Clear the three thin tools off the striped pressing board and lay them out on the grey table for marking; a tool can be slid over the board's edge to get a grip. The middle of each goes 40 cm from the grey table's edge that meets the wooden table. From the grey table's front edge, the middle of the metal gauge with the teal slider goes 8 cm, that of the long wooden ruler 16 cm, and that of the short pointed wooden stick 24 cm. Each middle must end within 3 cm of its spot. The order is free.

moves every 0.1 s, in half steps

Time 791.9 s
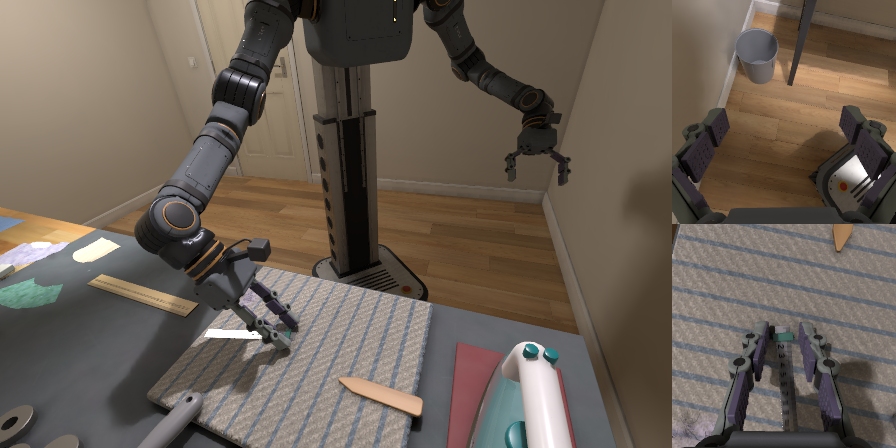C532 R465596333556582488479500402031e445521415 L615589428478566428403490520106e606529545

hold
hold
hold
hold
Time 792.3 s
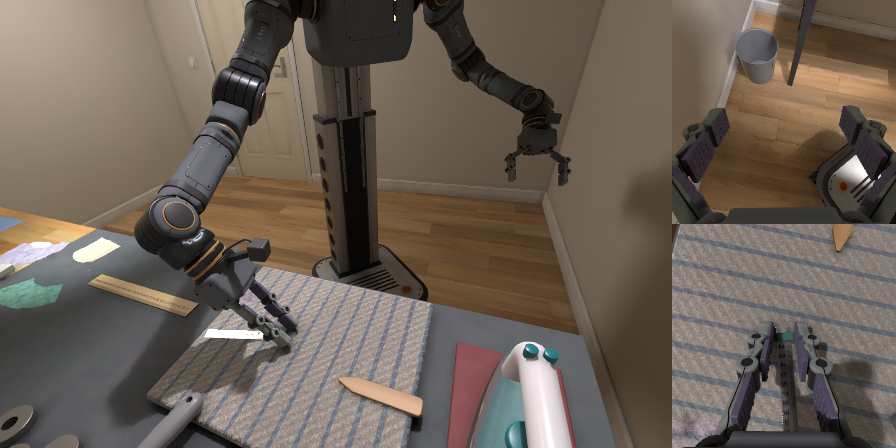C532 R465596333556582488479500402021e445521415 L615589428478566428403490520106e606529544

hold
R499492504
R497482505
R490468508
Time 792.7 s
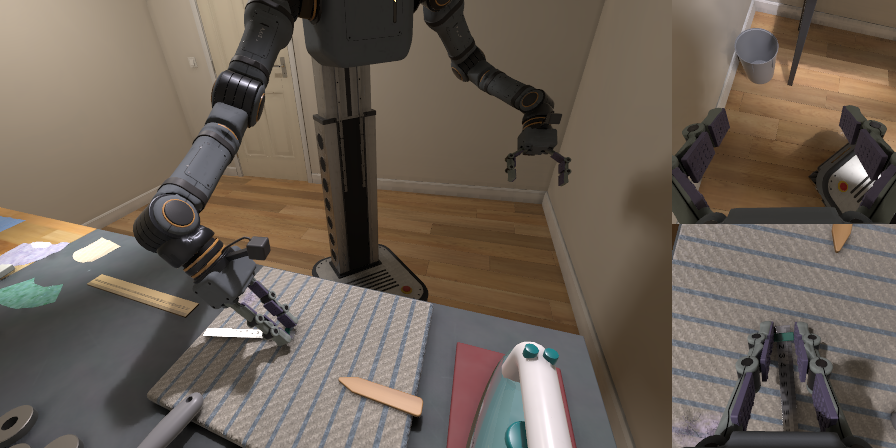C532 R465595333556582488479500402021e444522416 L615589428478566428403490520106e606529544

R485458515
R477458522
R474466525
R480478518
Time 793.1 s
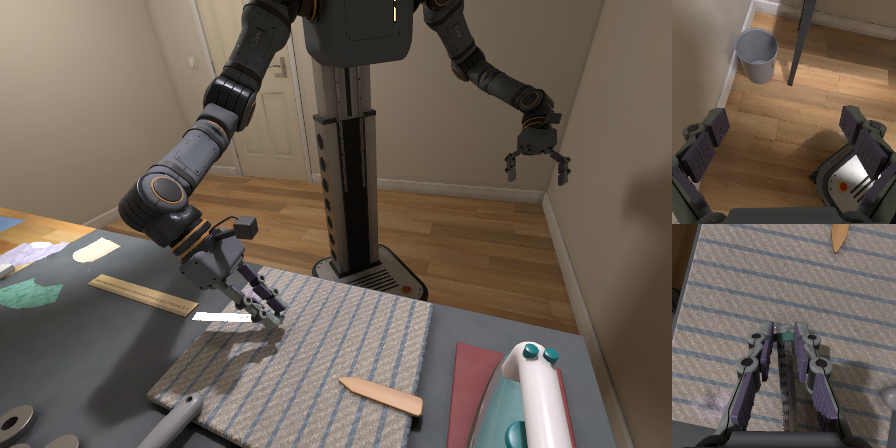C532 R461588336556582488479500402021e436525422 L615589428478566428403490520106e606529545

hold
R497496503500500500500
R502498502
hold
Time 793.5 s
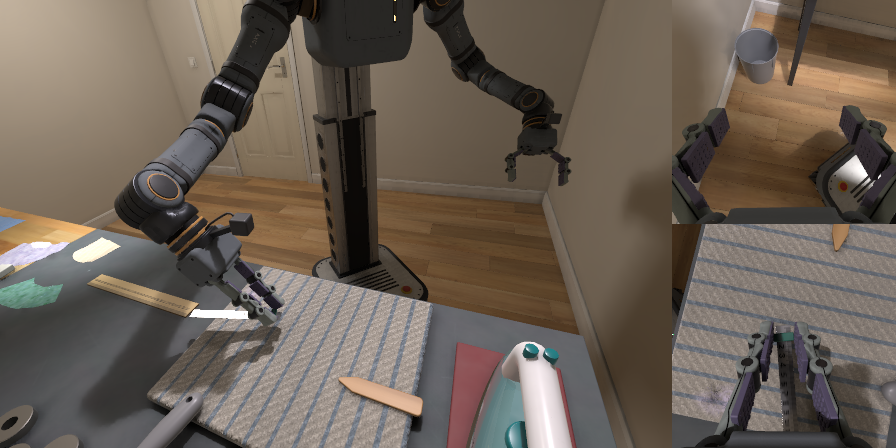C532 R460588337556582488479500402021e435525423 L615589428478566428403490520106e606529544

hold
R480494518
R458494536500502500500
R431492557500506500500
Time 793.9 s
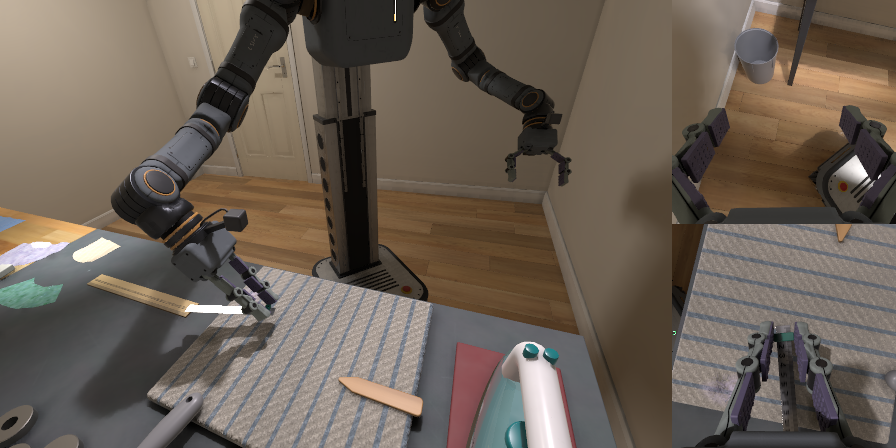C532 R456587340555582487478500402021e431525426 L615589428478566428403490520106e606529544

R416492568500510498500
R405492574500512498500
R402494577500516498500
R400494575500518498500
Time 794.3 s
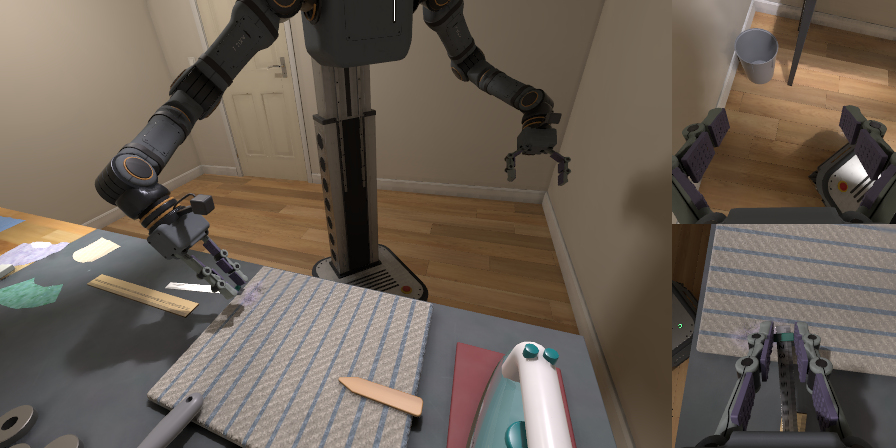C532 R441587351555582483472500404021e413520439 L615589428478566428403490520106e606529545

R399496569500520498500
R394496555500518500500
R388498544500518500500
R387504539500514500500
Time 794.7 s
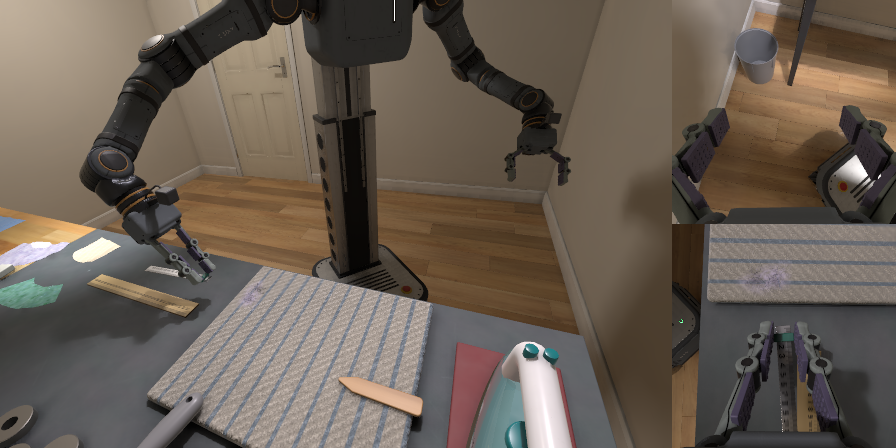C532 R420586362552582476459500409021e399503447 L615589428478566428403490520106e606529544

R393514543500512500500
R411526553
R434534560
R460538565
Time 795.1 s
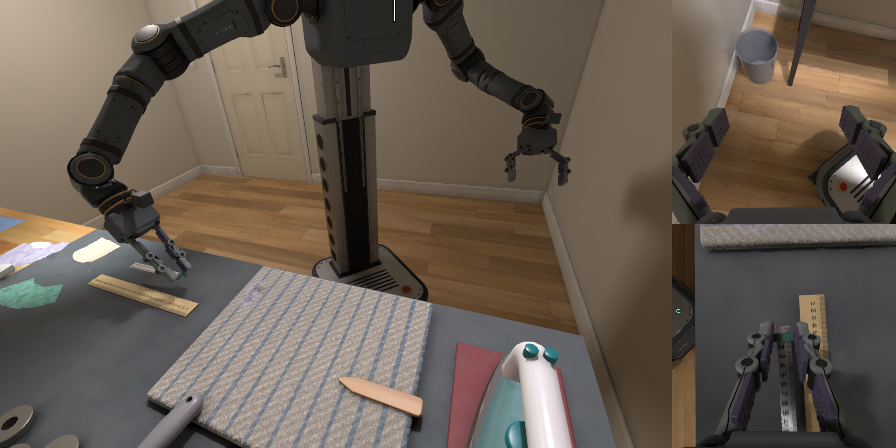C532 R405591371552582474455499410021e396498449 L615589428478566428403490520106e606529544

R479538561
R493534552
R499532541
R502526529
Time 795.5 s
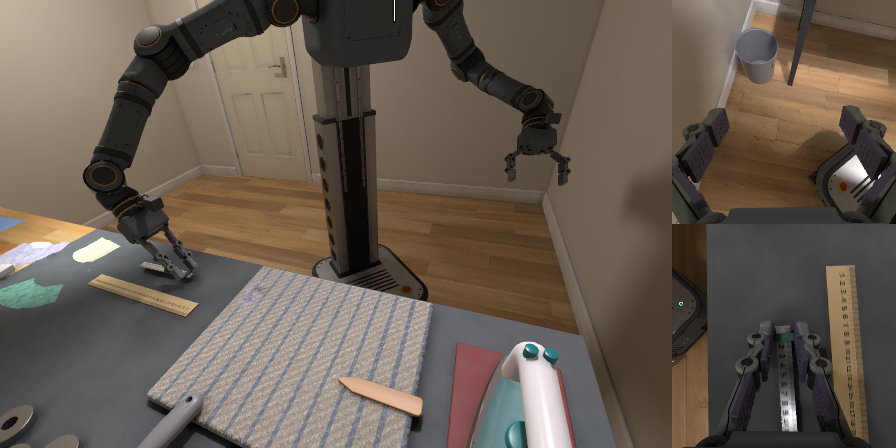C532 R403598379551582474456499410021e395498452 L615589428478566428403490520106e606529544

R502520519502500500512
R502510511
hold
hold
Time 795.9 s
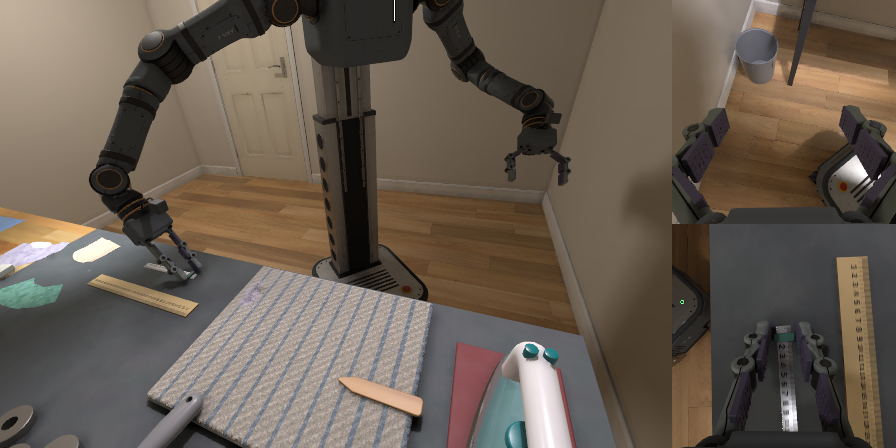C532 R403600381551582475456500410032e396501453 L615589428478566428403490520106e606529544

hold
hold
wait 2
R495478487
R486458470
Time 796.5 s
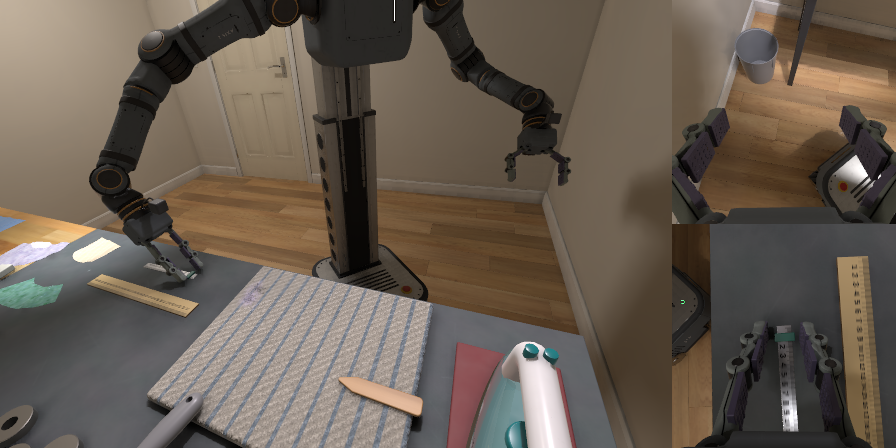C532 R403600381551582475456500410033e396500453 L615589428478566428403490520106e606530544

R475434446
R470422430
R468408422
R471402424
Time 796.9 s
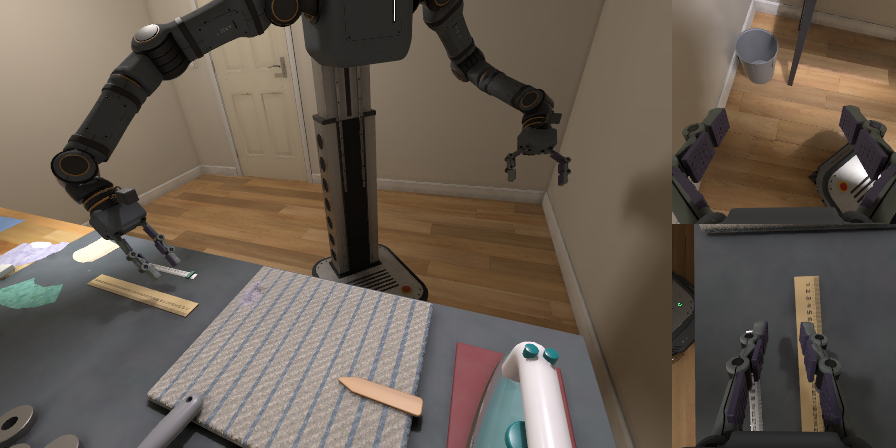C532 R398587369551582475456500410033e397498447 L615589428478566428403490520106e606529544

R477396428
R482392431
R491388435
R501386439
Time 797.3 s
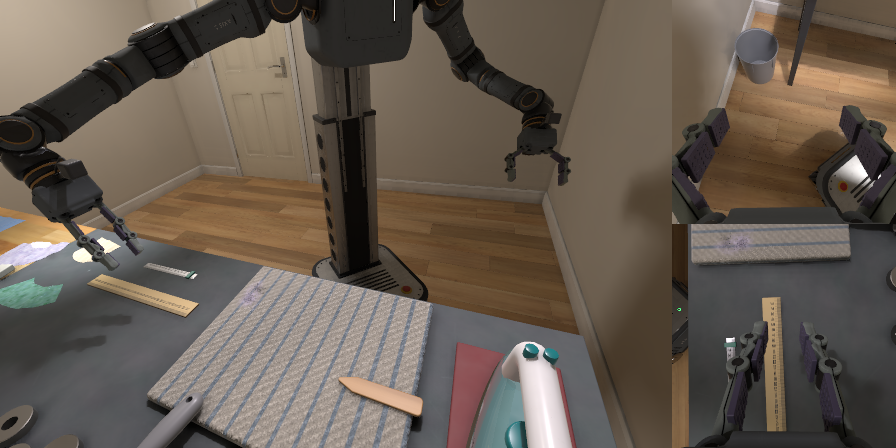C532 R394571358551582475456500410033e400497440 L615589428478566428403490520106e606529544

R514386442
R524384446
R539386449
R551388454
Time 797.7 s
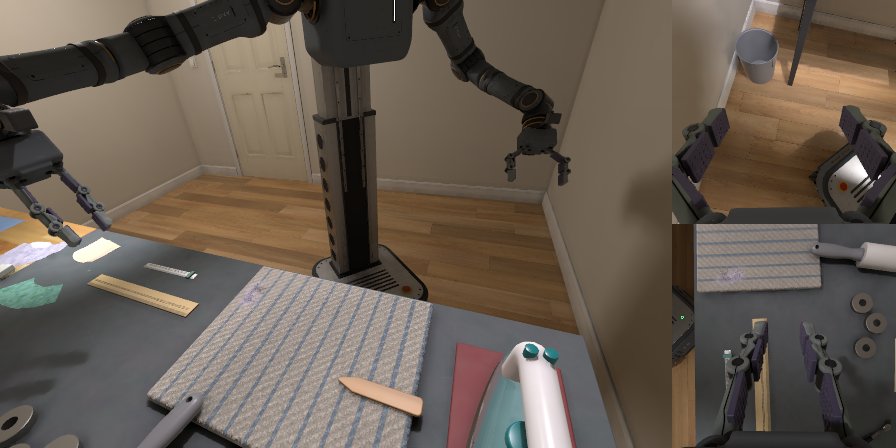C532 R397551347551582475456500410033e402494434 L615589428479566428403490520106e606529544

R566396461
R580406468
R598428474
R611450479
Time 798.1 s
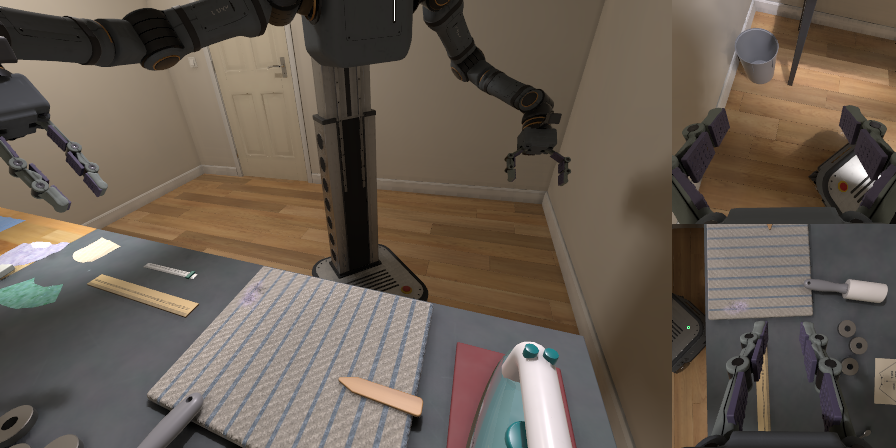C532 R411531339551583475456500410033e403492432 L615589428479566428403490520106e606529544

R622472485498502498500
R628488495
R630496505
R630498513
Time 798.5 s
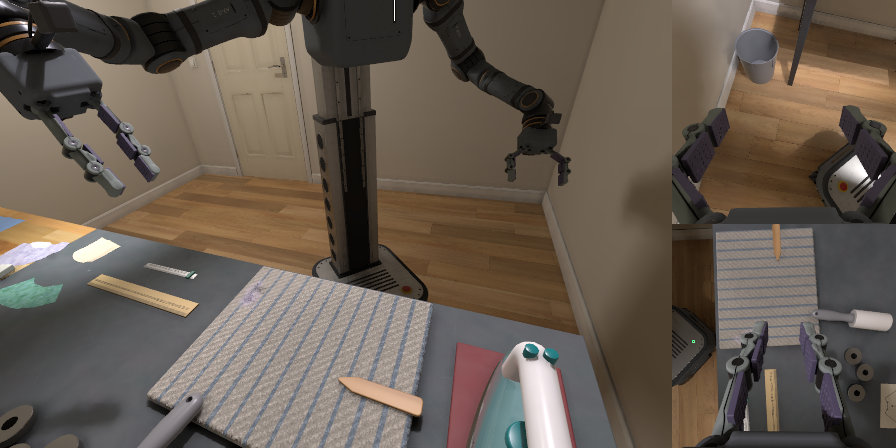C532 R433528337550582474455500411033e403494432 L615589428479567428403490520106e606529544

R630498513498500498500
R629500507498502498500
R623500481
R615498457
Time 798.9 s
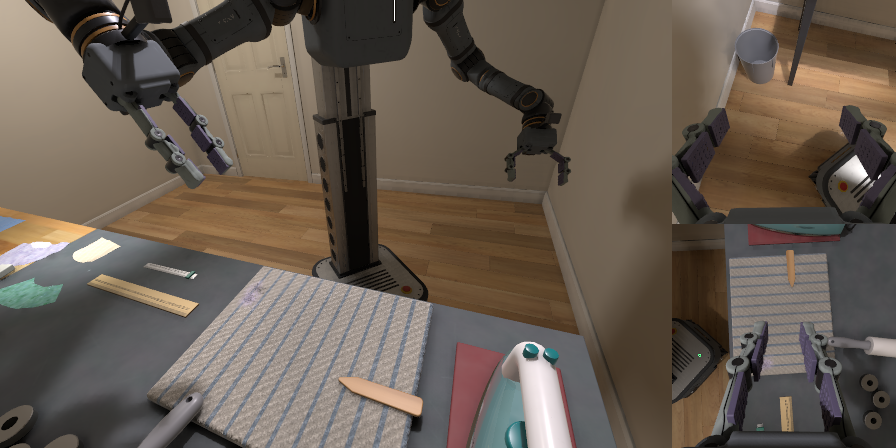C532 R455528338550582473454500411033e409504429 L615589428479566428403490520106e606529544

R612498436
R610498427500502500500
R607498423
R604496424
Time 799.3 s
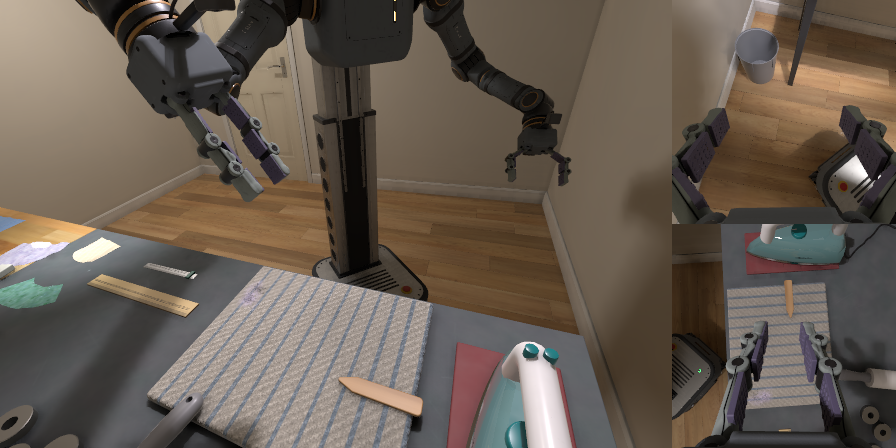C532 R475528325551582474453501412033e435514414 L615589428479567428403490520106e606529544

R599498429
R589498435
R570500448
R552500460
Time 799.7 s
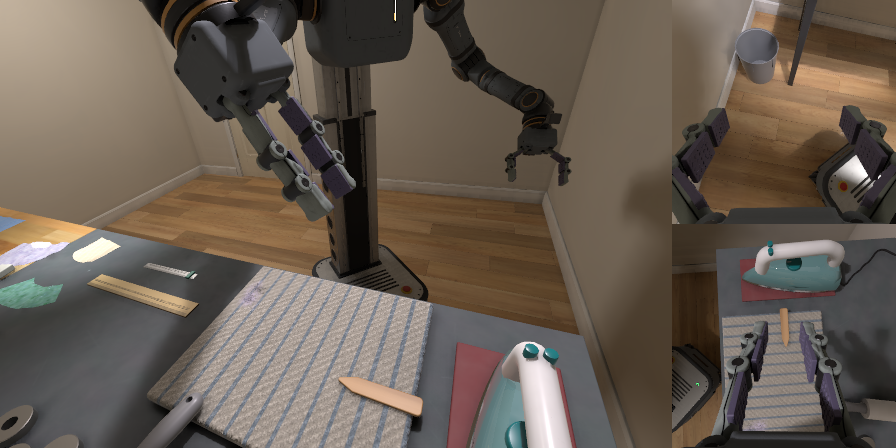C532 R492528312551582474453501412033e455508404 L615589428479566428403490520106e606529545

R527500479
R510500492
hold
hold
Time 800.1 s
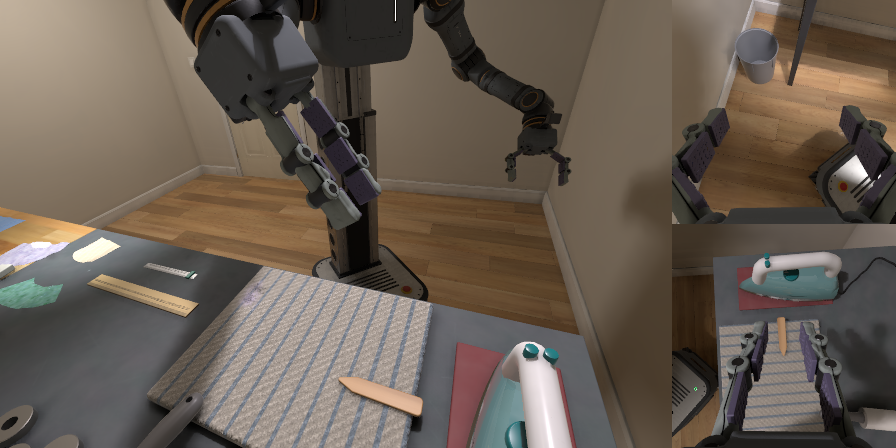C532 R496528310550582473453500412033e459505402 L615589428478566428403490520106e606529545

hold
hold
hold
R497500503 L500500502
R497506503e502506498 L500506502e498512498
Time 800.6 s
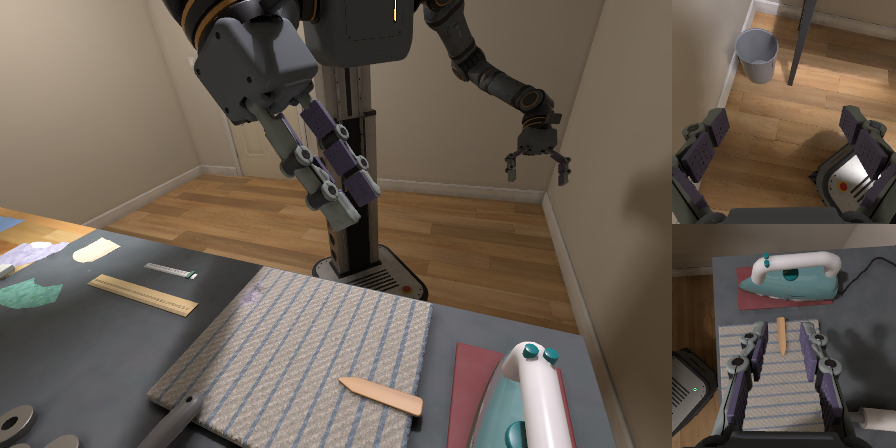C532 R495528309551582473453500412033e459505403 L615589428478566428403490520106e606529545

R498518502e502516498 L500518502e498522498
R500530502e502530498 L500530502e498536498
R500540502e502540498 L500540500e498546498
R500550502e502548498 L500550500e497554497
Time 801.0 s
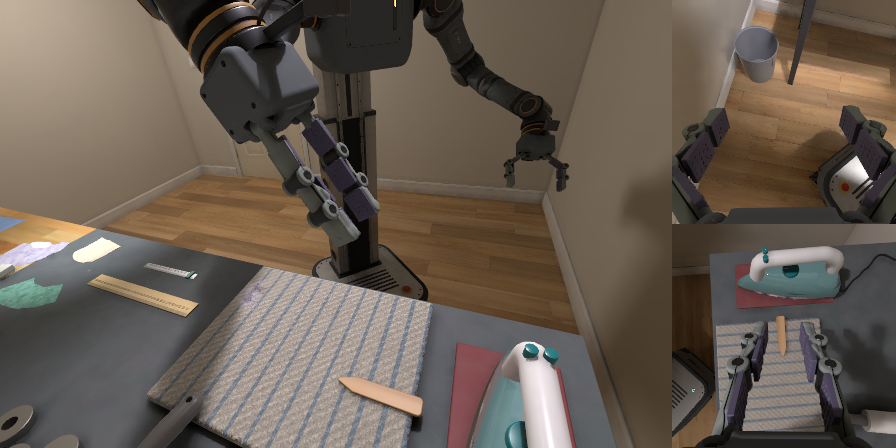C532 R495533309551582473453500412033e459510403 L615594428478566428403490520106e606534545

R500560502e502554500 L500558502e493562494
R500562502e502554500 L500562502e491562494
R499556504e502552500 L500556502e493560496
R499550504e502550500 L500550502e497556497
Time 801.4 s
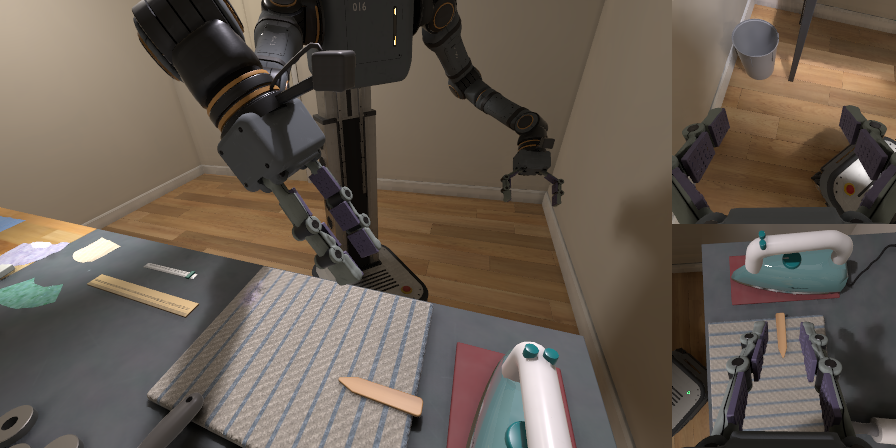C532 R495543309551582473453500412033e459520403 L615604428478566428403490520106e605545544

R499548504e502548498 L500548502e498552498
R499546504e502546498 L500546502e500552498
R500548502e502546498 L500548502e498554498
R500548502e502548498 L500548502e498554498
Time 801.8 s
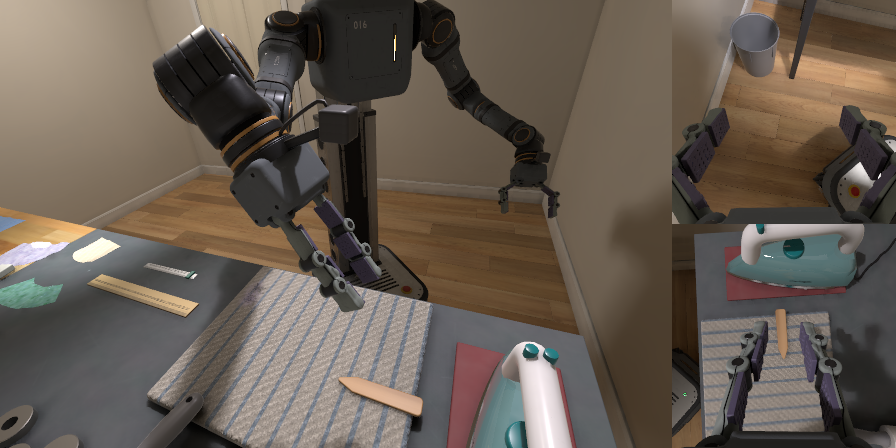C532 R495553310551582473453500412033e459529403 L615614428478566428403490520106e605554544

R500548502e502548498 L500548502e498554498
R500548502e502548498 L500548502e498554498
R499546504e502548498 L498546502e498552498
R500548502e502548498 L500548502e497554497
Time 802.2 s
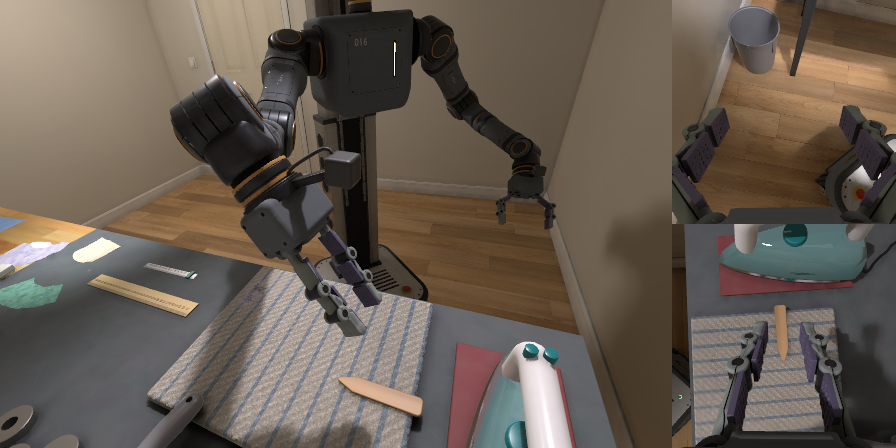C532 R495562309551582473453500412033e459538403 L615623428478566428403490520106e605563544

R498548502e502548498 L500548502e497554497
R498550502e502548498 L500550502e497554497
R500548502e502548498 L500548500e498554498
R499546504e502548498 L500546500e500552498
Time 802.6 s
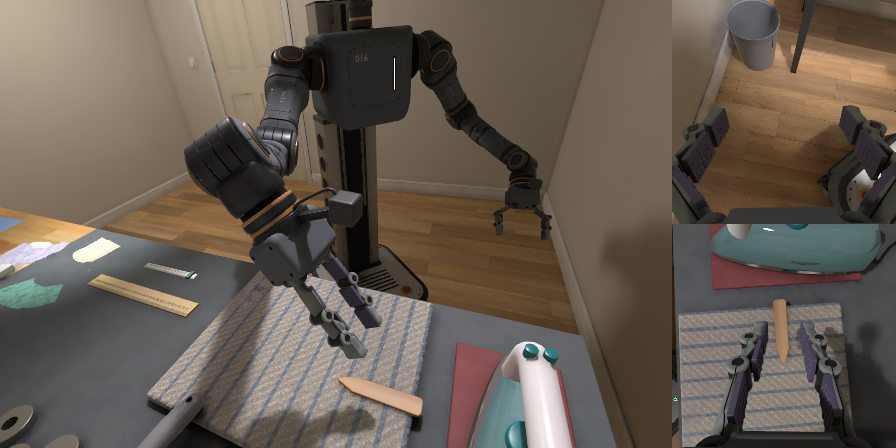C532 R495570309551582473453500412033e459547403 L615631428478566428403490520106e605572544

R499546504e502548498 L500546502e500552498
R500548502e502548498 L500548502e498552498
R500548502e502548498 L500548502e498552498
R500548502e502548498 L500548502e498554498
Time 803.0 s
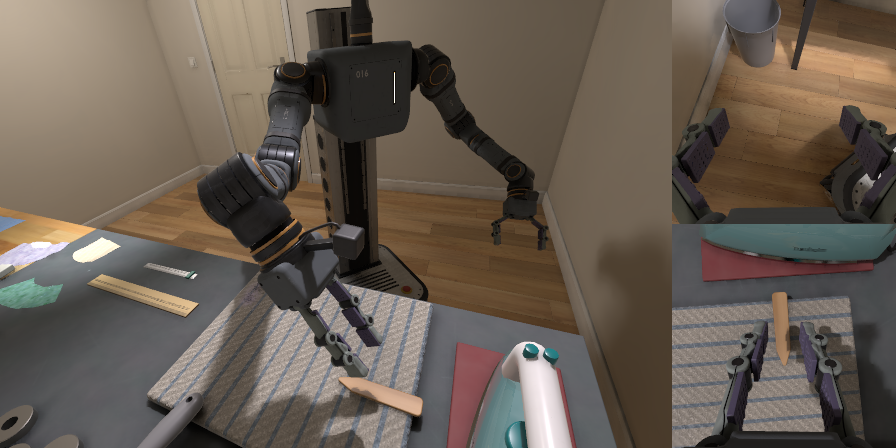C532 R495580310551582473453500412033e459556403 L615641428478566428403490520106e605581544

R500542502e502546498 L500544502e502550498
R500536502e503544497 L500536502e508544502
R498524502e503532497 L500526502e506534501
R500512502
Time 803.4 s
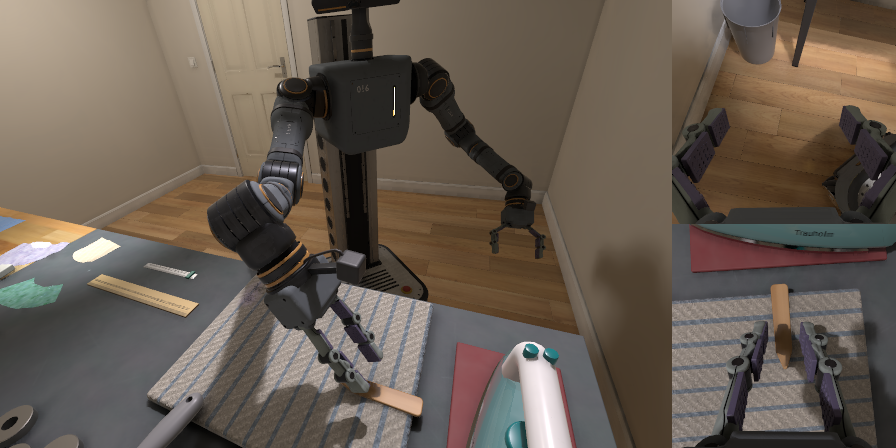C532 R495588310551582473453500412033e459564403 L615649428478566428403490520106e606588545

hold
hold
hold
hold
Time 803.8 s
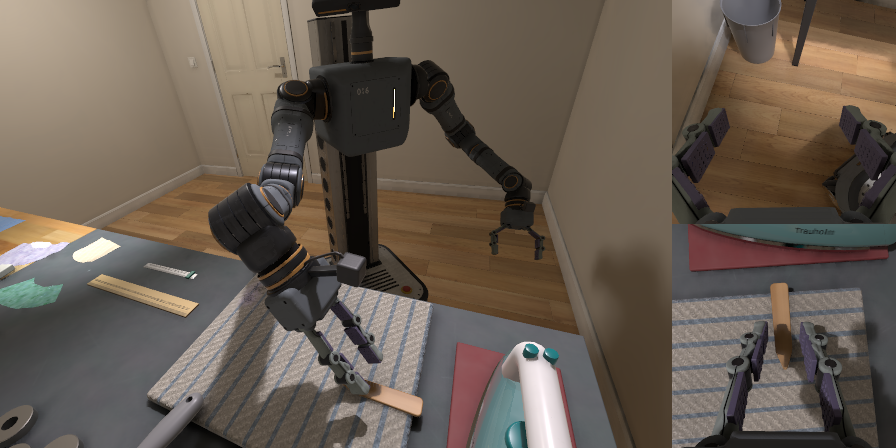C532 R495588309551582473453500412033e459565403 L615649428478566428403490520106e606589545

hold
R513506497
R526512491
R535522487500498500500
R533526489 L500500500
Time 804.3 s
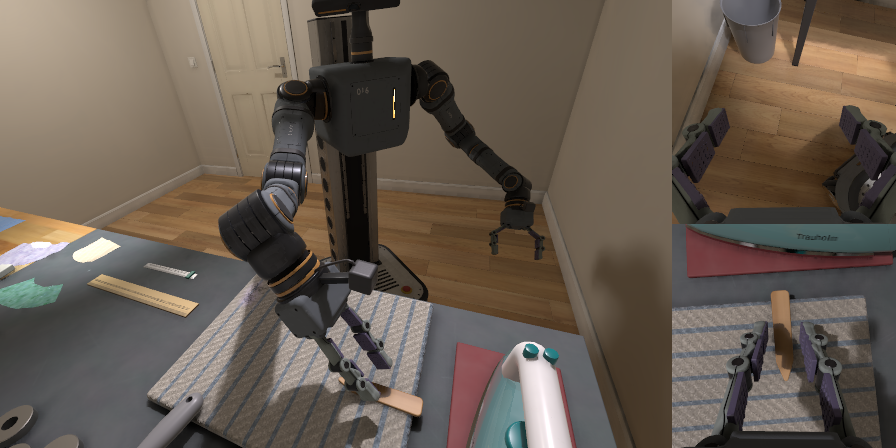C532 R499590308551582473453500412033e462563402 L615649428478566428403490520106e606589545

R526526491
R519524496498500500500
R511518498
R504514499
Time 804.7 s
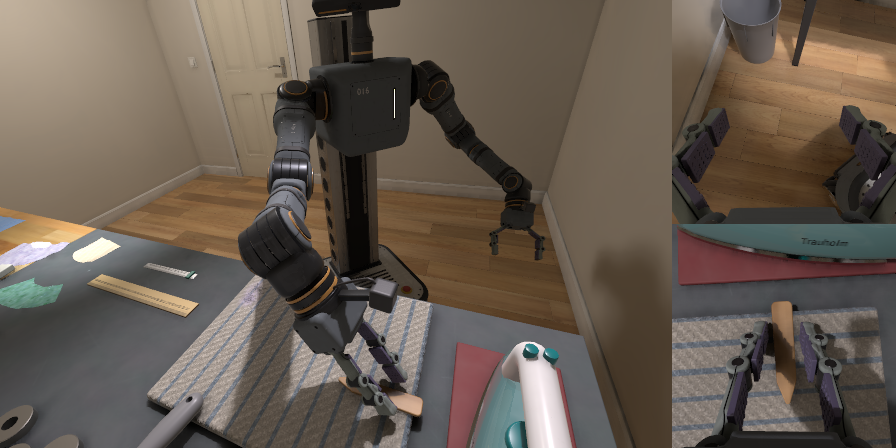C532 R503594306551582474454500411033e465562401 L615649428478566428403490520106e606589544

R502508500
hold
hold
hold
R500498502500500500467
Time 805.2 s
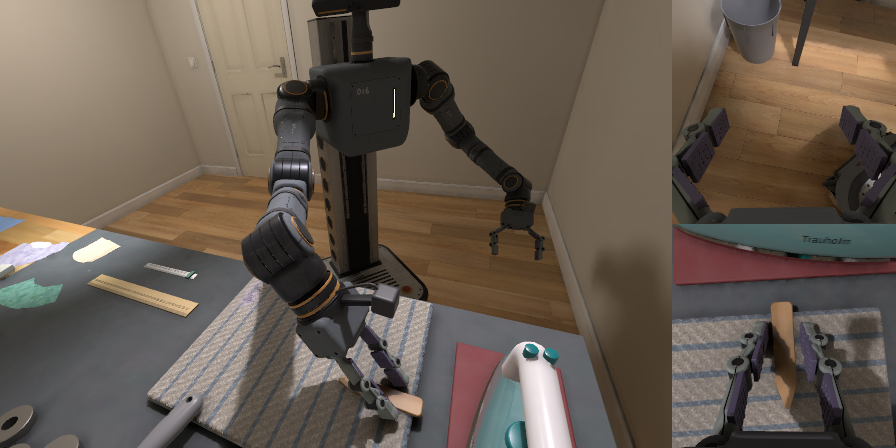C532 R503596306551582473454500411033e466562401 L615649428478566428403490520106e606589544

hold
hold
hold
hold
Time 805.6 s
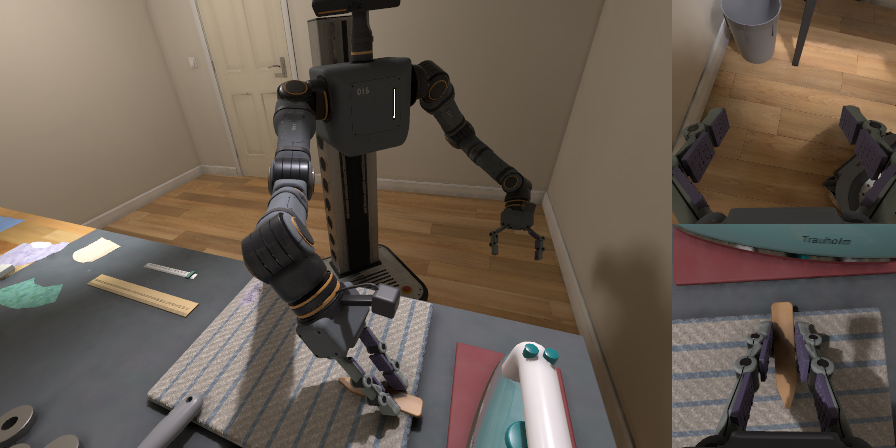C532 R504596306551582473454500411023e466562401 L615649428478566428403490520106e606589544

hold
hold
hold
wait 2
R493482505
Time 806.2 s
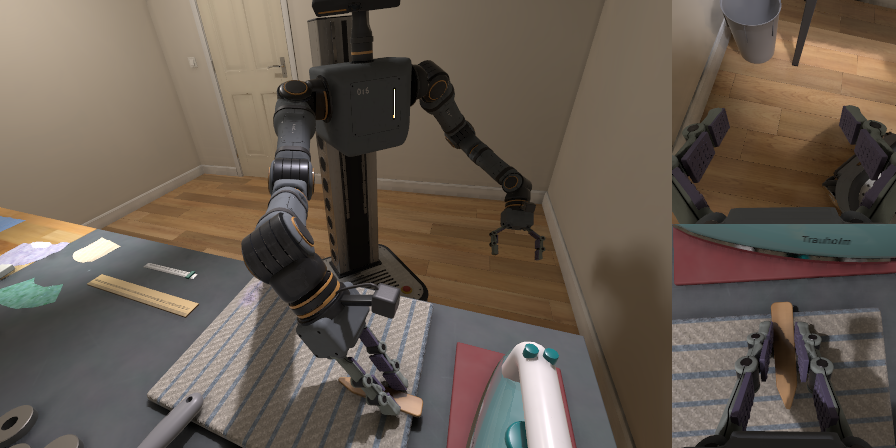C532 R504596306551582473454500411022e466562401 L615649428478566428403490520106e606589544

R486464507
R473450513
R462452514
R466468513
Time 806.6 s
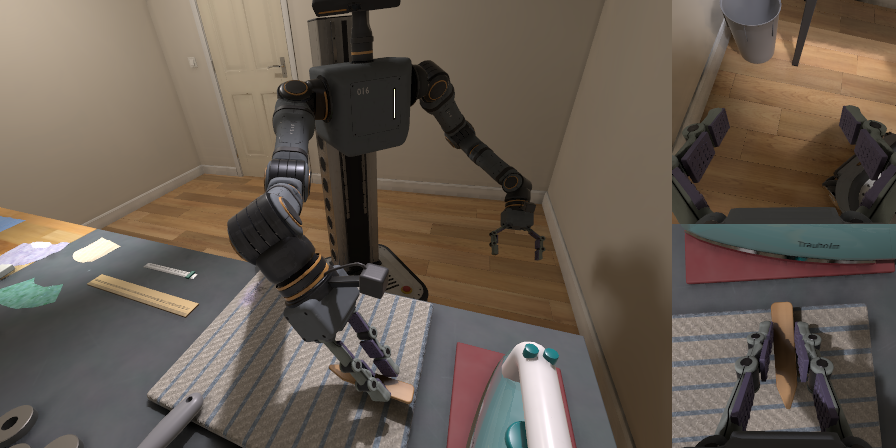C532 R500589307551582473453499411022e463563402 L615649428478566428403490520106e606589544

hold
hold
hold
hold
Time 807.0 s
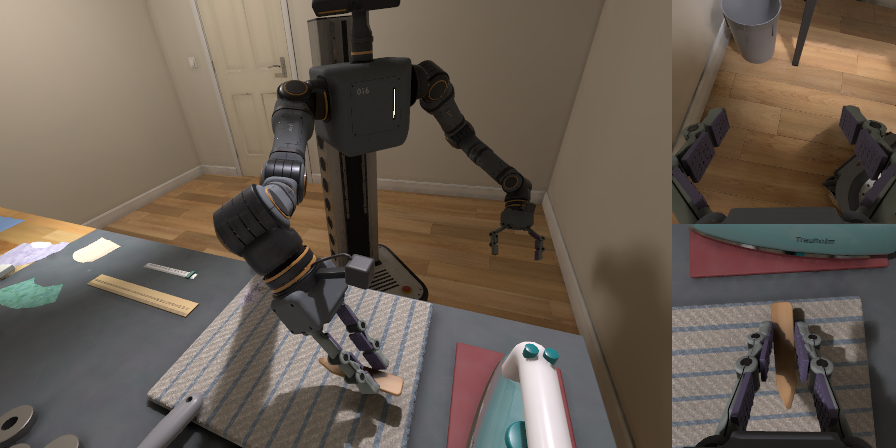C532 R498588308551582473454500411022e461563402 L615649428478566428403490520106e606589544

R473496511
R445496519
R412494530500502500500
R392494538
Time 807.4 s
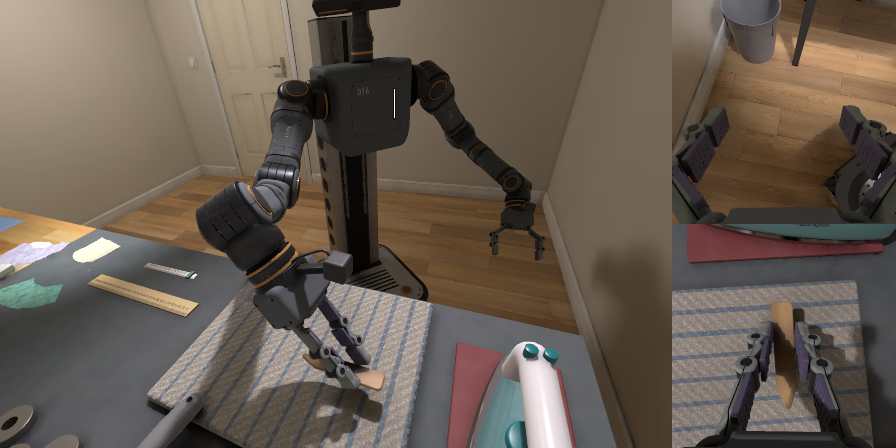C532 R490587311551582473453499412022e455566403 L615649428478566428403490520106e606589544

R381494542500504500500
R376496543
R376496543502506500500
R376496543502506498500
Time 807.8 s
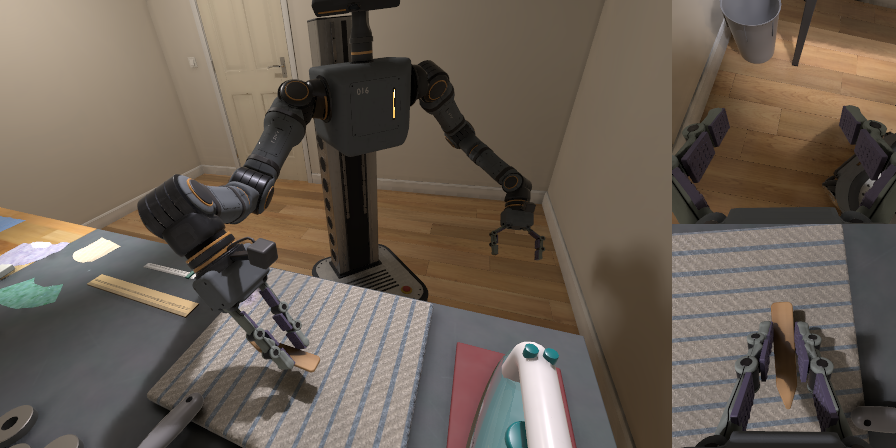C532 R468587318550582471451499413022e437569410 L615649428478566428403490520106e606589544

R376496543502506498500
R376496543500506500500
R376496543500506500500
R377498541500508500500
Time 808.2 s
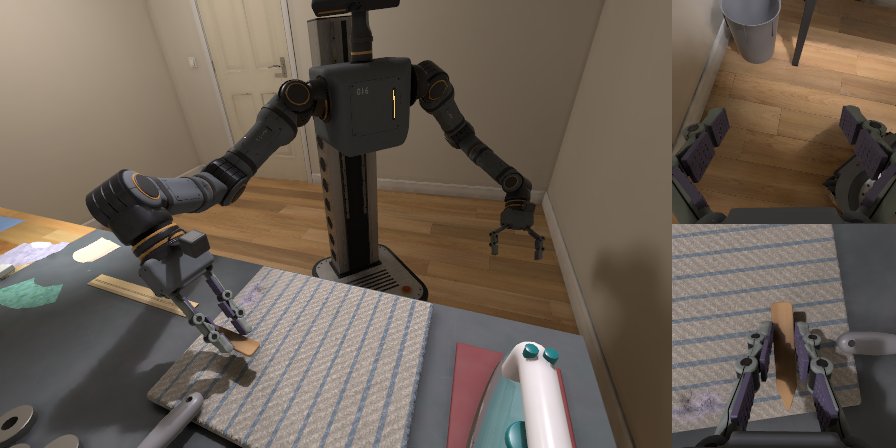C532 R447586325549582469447499415022e419566420 L615649428478566428403490520106e606589544

R377498541500508500500
R376498537500508500500
R374496533500506500500
R375496529502506500500
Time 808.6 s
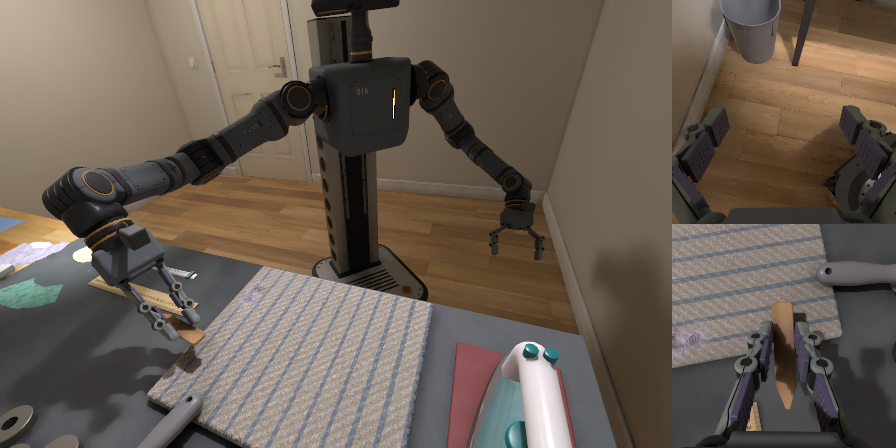C532 R424586331548581467443500418022e405555429 L615649428478566428403490520106e606589544

R375498529502506500500
R377498531
R379500540500504502500
R384502547
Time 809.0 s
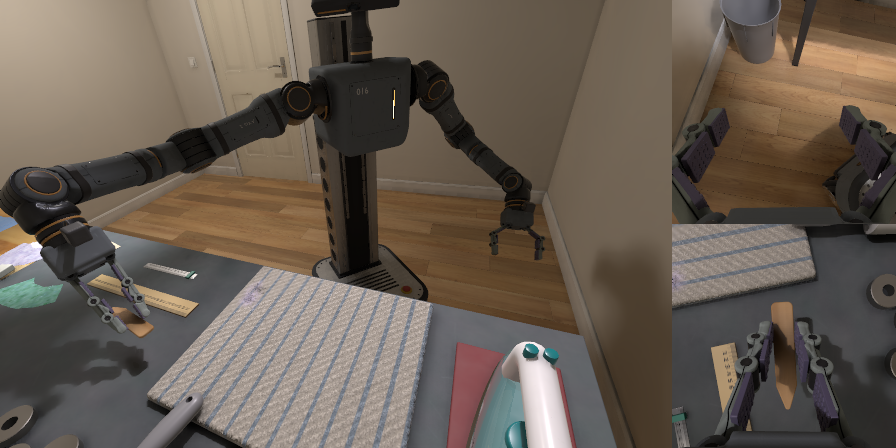C532 R402586336547581466441500419022e402549432 L615649428478566428403490520106e606589544

R395512551
R408522550
R426536541
R442544535
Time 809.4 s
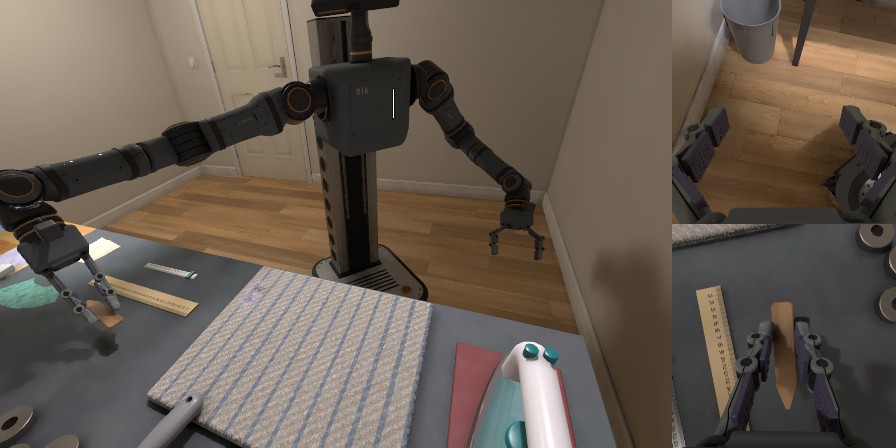C532 R384590344546581465440499420022e401546433 L615649428478566428403490520106e606589544

R462550525
R476546517
R490538508
R497528505502502500513
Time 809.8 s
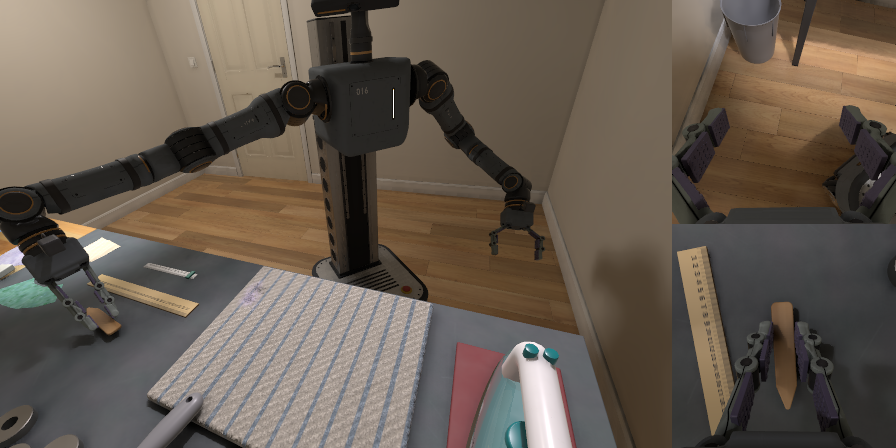C532 R378598347546581465440500420022e403549430 L615649428478566428403490520106e606589544

R502516502
hold
R502500502500500502500
hold
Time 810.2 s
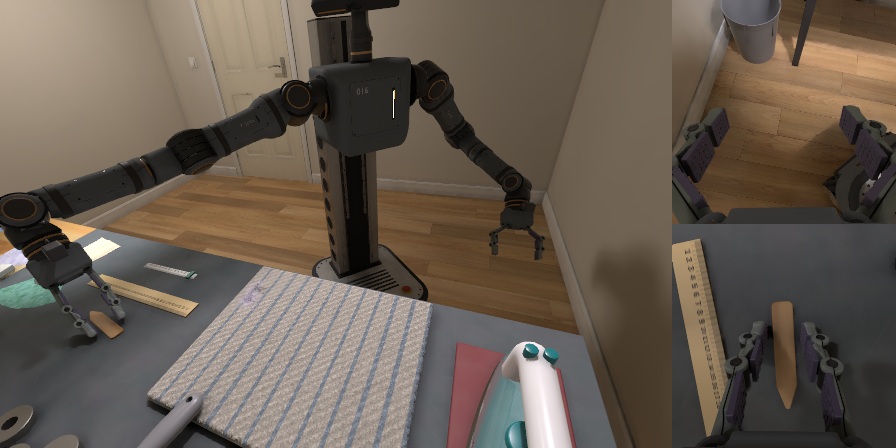C532 R378600348546582465440500420035e404550429 L615649428478566428403490520106e606589544

hold
hold
R504480499500500500540
R511460494500500500540
